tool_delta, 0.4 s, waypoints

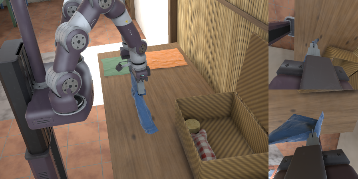R -23 704 1071, 0 100 1, 25 1 -97, 3. L -69 705 1287, -1 100 0, 98 0 20, 2. Base. Camera 1011, -4 54 84, 100 8 0

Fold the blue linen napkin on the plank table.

R501502501499500500503 L502501501500500500498 B500500500
